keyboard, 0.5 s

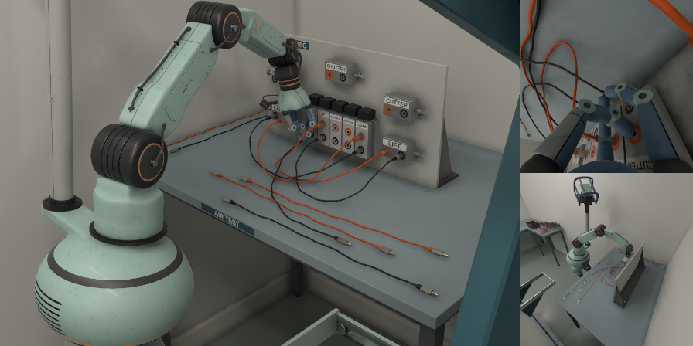R 92 715 1739, 18 98 -12, 74 -6 67, 14, tips 0 27 99, 9 1 143, -9 1 143. Base. Camera 778, -2 43 90, 100 4 0

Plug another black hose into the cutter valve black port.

> d5 r1 w5 i1 q1 l2 x13
